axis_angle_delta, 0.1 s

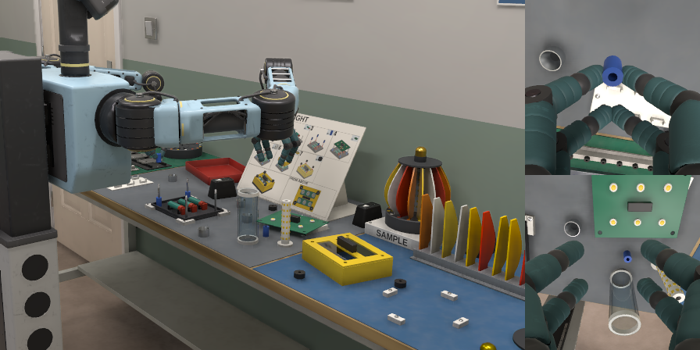R 532 -132 187, 0 0 -100, 24 -97 0, 43, tips 18 -30 131, 19 30 131, -19 30 131, -19 -30 131. L 484 375 107, 0 0 -100, -98 -21 0, 9, tips 18 12 131, 19 -12 131, -19 -6 128, -19 5 128. Base. Camera -629 -1407 604, 64 73 -26, 76 -65 2

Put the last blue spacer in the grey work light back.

right position: 0.0 0.0 0.0; rotation: -1.00 0.09 0.01 0.1; gripper: 4.4; thumb: 0.0 -0.1 0.0; index: 0.0 0.0 0.0; middle: 0.0 0.0 0.0; ring: 0.0 0.0 0.0
left position: 0.0 0.0 0.0; gripper: 0.0; thumb: 0.0 -1.4 -0.6; index: 0.0 2.5 -1.4; middle: 0.0 1.6 -0.9; ring: 0.0 -1.7 -0.9
base: -0.9 -3.4 0.1
